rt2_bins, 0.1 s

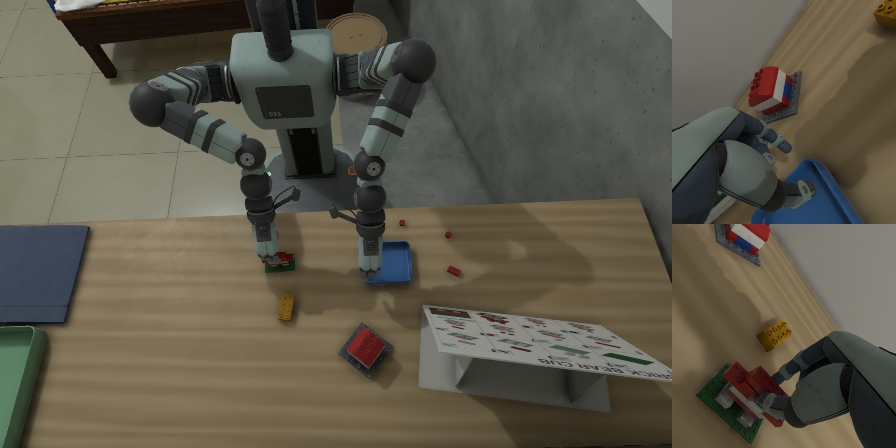R 536 -26 66, 4 0 -100, 100 6 4, 5, tips 13 26 104, 13 51 106, 5 38 56, -8 35 50. L 581 195 63, 5 0 -100, -100 0 -5, 21, tips 12 -15 104, 13 -62 105, 5 -36 62, -8 -34 55. Base. Camera 911 158 1037, -42 -3 -91, 2 100 -4

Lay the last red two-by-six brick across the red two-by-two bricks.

0 128 128 128 128 128 128 255 128 128 128 128 128 128 128 128 128 128 128 128 128 128 128 128 128 128 188 128 128 128 128 128 128 128 128 128 128 128 128 128 128 128
